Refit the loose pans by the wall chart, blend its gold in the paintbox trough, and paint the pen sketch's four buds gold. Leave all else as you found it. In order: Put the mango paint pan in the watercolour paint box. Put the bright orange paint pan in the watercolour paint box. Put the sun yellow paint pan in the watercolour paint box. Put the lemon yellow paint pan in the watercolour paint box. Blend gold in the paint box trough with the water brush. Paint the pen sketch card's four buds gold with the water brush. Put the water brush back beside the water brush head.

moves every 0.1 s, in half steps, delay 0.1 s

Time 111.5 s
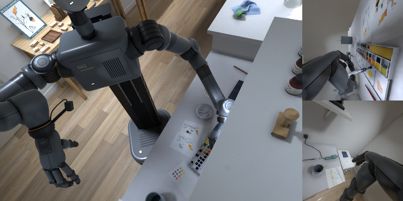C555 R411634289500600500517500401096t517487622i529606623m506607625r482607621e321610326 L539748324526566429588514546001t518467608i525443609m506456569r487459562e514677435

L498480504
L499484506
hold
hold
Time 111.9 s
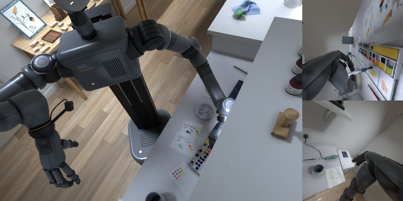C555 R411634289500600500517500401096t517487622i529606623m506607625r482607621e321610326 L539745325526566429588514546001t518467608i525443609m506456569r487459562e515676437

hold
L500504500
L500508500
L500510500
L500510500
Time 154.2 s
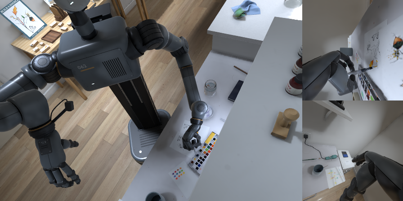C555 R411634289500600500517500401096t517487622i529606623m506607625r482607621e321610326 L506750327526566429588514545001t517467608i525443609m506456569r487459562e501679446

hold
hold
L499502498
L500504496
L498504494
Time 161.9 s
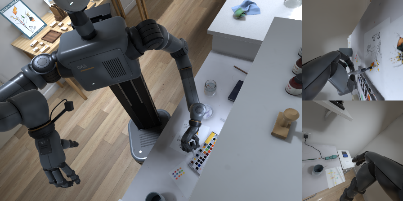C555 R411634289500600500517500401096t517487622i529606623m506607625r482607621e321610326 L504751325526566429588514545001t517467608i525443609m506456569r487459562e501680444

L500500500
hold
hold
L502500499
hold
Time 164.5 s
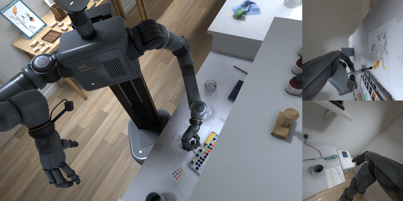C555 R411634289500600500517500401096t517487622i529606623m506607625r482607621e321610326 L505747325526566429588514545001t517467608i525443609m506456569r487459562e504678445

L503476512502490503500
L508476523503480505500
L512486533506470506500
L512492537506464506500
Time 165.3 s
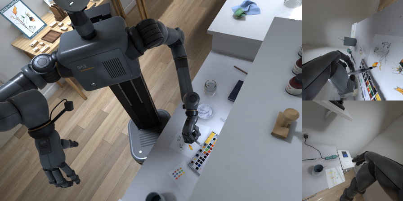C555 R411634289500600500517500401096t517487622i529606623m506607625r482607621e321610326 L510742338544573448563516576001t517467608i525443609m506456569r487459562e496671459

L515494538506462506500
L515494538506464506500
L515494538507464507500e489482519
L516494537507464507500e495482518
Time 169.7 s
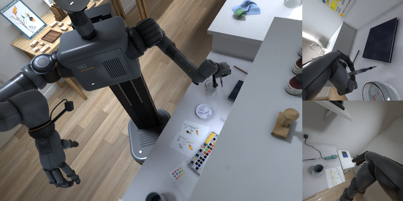C555 R411634289500600500517500401096t517487622i529606623m506607625r482607621e321610326 L557729428492595531408505461001t517467608i525443609m506456569r487459562e472670464

L519512545495464492500
L515520542493464493500
L510526541493464493500
L506534539495464492500e500518481
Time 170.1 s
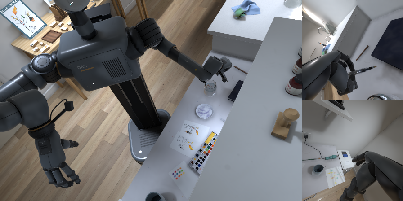C555 R411634289500600500517500401096t517487622i529606623m506607625r482607621e321610326 L560733438489597524422506437001t517467608i525443609m506456569r487459562e470675460

L503538538495464492500e501518480
L503540538493464493500e500518478
L500542538493464493500e502520477
L500542538496464493500e506514484
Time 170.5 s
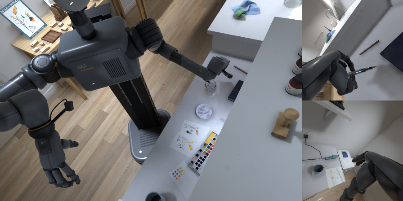C555 R411634289500600500517500401096t517487622i529606623m506607625r482607621e321610326 L560741445489598516440507420001t517467608i525443609m506456569r487459562e471678457

L500542538496464493500e517504496
L500540538493464493500e516502495
L501542539493464493500e512510485
L500542538493464493500e510516479
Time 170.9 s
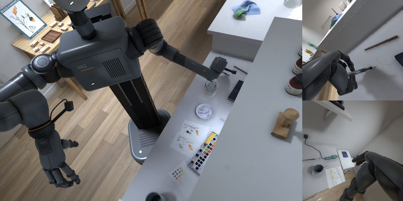C555 R411634289500600500517500401096t517487622i529606623m506607625r482607621e321610326 L560750453490599509464505407001t517467608i525443609m506456569r487459562e473679455

L500540533493466493500
L501540523497478495500
L500540512499488498500
L500532504
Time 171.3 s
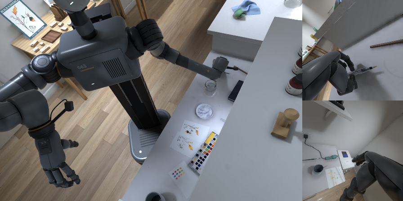C555 R411634289500600500517500401096t517487622i529606623m506607625r482607621e321610326 L560761459493600503485502401001t517467608i525443609m506456569r487459562e476683449

L501522502
L500510500
hold
hold
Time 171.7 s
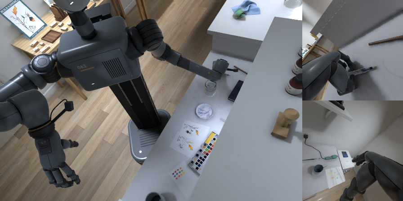C555 R411634289500600500517500401096t517487622i529606623m506607625r482607621e321610326 L560763459493600503486502401001t517467608i525443609m506456569r487459562e477684449

hold
Lt501499500
Lt500500501i500501500
Lt500501500i500499500
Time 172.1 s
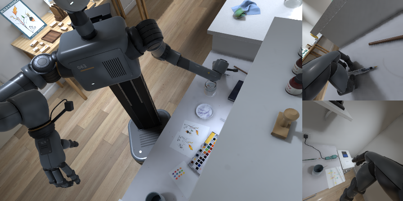C555 R411634289500600500517500401096t517487622i529606623m506607625r482607621e321610326 L560763459493600503485502401001t517467608i525443609m506456569r487459562e477684449

Lt500502500i500498500
Lt500503499i500497500
Lt500503500i500496500
Lt500507501i501492500m500500502r500500502
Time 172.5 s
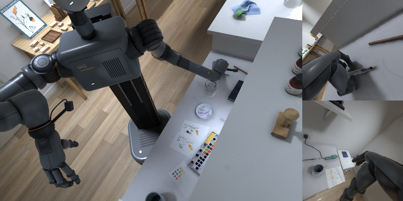C555 R411634289500600500517500401096t517487622i529606623m506607625r482607621e321610326 L560764459493600503485502401005t517469607i525440609m506456569r487459562e477684449

Lt500505500m500500504r500501503
Lt500504501m500500504r500501504
Lt500502499m500500503
Lt500501500m500500502r500500502
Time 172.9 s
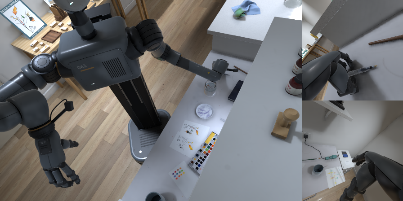C555 R411634289500600500517500401096t517487622i529606623m506607625r482607621e321610326 L560764459493600503485502401014t517475607i526433609m506456574r487460566e477684449

hold
hold
L500482500t500506500i500494500
L498464501t500510501i501489501
L487452501t500514508i501484509
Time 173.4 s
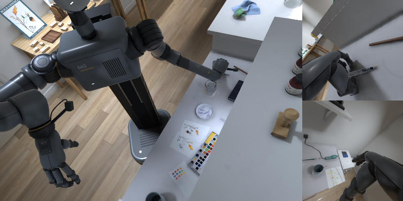C555 R411634289500600500517500401096t517487622i529606623m506607625r482607621e321610326 L560760459493600503485502401021t517479608i526428609m506456575r487460566e476683449

L469444501t500516514i501482516e462484522
L454434499t500519514i501485514e447480525
L440426498500500500500t500519508i501483507e436474527
L435422499t500517501i501485500e440456540
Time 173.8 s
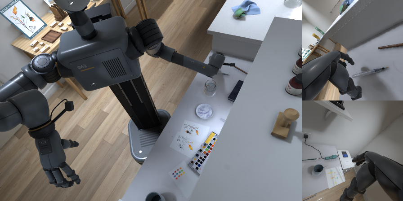C555 R411634289500600500517500401096t517487622i529606623m506607625r482607621e322610326 L551746459494600503485502401054t517501623i528406625m506456575r487460566e465679454

L434420497e452434559
L434422497t500507499e462420567
L438428499e469416563
L450442499e474432545
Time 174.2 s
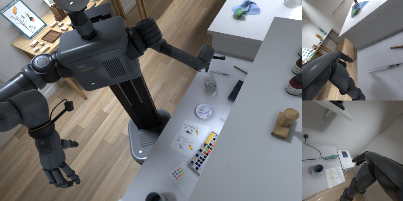C555 R411634289500600500517500401096t517487622i529606623m506607625r482607621e322610326 L538729458495600504485503401070t517513622i529397625m506456575r487460566e455663467

L464462499e474466514
L481480500e480492499
hold
hold
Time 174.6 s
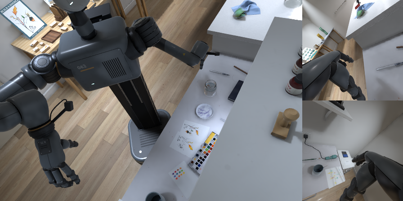C555 R411634289500600500517500401096t517487622i529606623m506607625r482607621e322610326 L533723458494600503486502401070t517513622i529397625m506456575r487460566e451659469

hold
hold
hold
L499500498
hold
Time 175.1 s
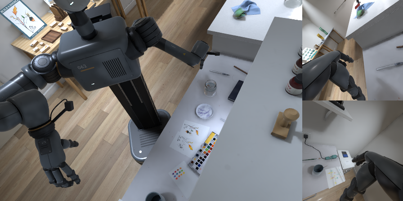C555 R411634289500600500517500401096t517487622i529606623m506607625r482607621e322610326 L533724458494600503486502401070t517513622i529397625m506456575r487460566e451659469

hold
hold
hold
hold
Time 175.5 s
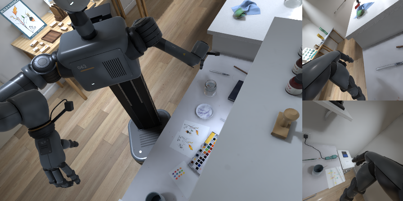C555 R411634289500600500517500401096t517487622i529606623m506607625r482607621e321610326 L533724458494600503486502401070t517513622i529397625m506456575r487460566e451659469

hold
hold
hold
hold
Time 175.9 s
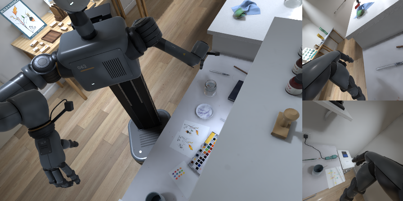C555 R411634289500600500517500401096t517487622i529606623m506607625r482607621e321610326 L533724458494600503486502401070t517513622i529397625m506456575r487460566e451659469

done
